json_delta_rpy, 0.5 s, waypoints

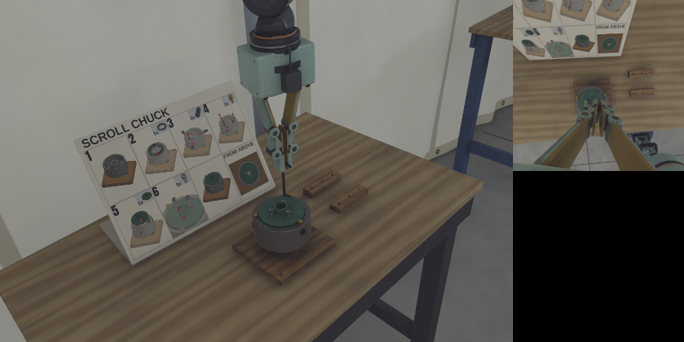R 374 -605 1078, 0 0 -100, -97 24 0, 4. Camera 922 -4 1597, -52 -65 -56, -75 66 -8

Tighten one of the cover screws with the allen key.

{"arm": {"position": {"x": -0.6, "y": 0.2, "z": 0.1}, "rotation": {"roll": 0.0, "pitch": 0.1, "yaw": 32.3}, "grip": 0.00}}
